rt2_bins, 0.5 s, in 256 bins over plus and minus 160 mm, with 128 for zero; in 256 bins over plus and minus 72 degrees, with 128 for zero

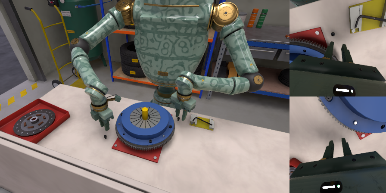R 482 -194 61, 0 0 -100, 41 91 -1, 26. L 299 140 62, 1 1 -100, 43 90 1, 26. Base. Camera 922 168 642, -75 -27 -60, -33 94 -1

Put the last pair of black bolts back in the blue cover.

0 146 132 122 128 128 120 195 110 119 122 128 129 120 195 128 128 128
